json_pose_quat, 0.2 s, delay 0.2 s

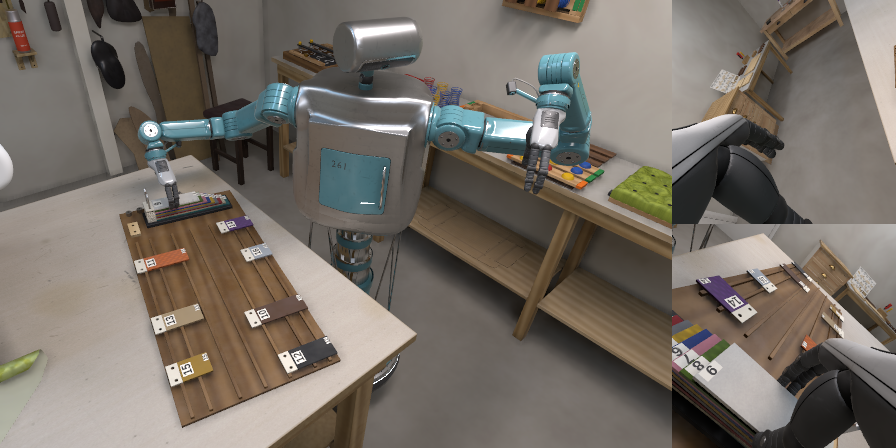R 144 -591 70, 0 0 -100, 74 67 0, 52, tips 15 12 125, 22 79 125, 5 79 125. L 315 411 450, 0 0 -100, -100 0 0, 96, tips 15 12 123, 21 -106 124, 4 -106 125. Base. Camera 1277 176 937, -79 -15 -59, -23 97 5
{"right": {"position": [0.144, -0.591, 0.070], "rotation": [0.001, -0.407, -0.913, 0.001], "gripper": 0.052, "thumb": [0.015, 0.012, 0.125], "index": [0.022, 0.079, 0.125], "middle": [0.005, 0.079, 0.125]}, "left": {"position": [0.315, 0.411, 0.450], "rotation": [0.002, 0.707, -0.707, 0.001], "gripper": 0.096, "thumb": [0.015, 0.012, 0.123], "index": [0.021, -0.106, 0.124], "middle": [0.004, -0.106, 0.125]}, "base": [0.000, 0.000, 0.000]}

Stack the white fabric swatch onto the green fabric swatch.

{"right": {"position": [0.144, -0.591, 0.069], "rotation": [0.000, -0.407, -0.913, 0.001], "gripper": 0.043, "thumb": [0.016, 0.015, 0.125], "index": [0.021, 0.077, 0.125], "middle": [0.004, 0.078, 0.125]}, "left": {"position": [0.314, 0.411, 0.450]}}
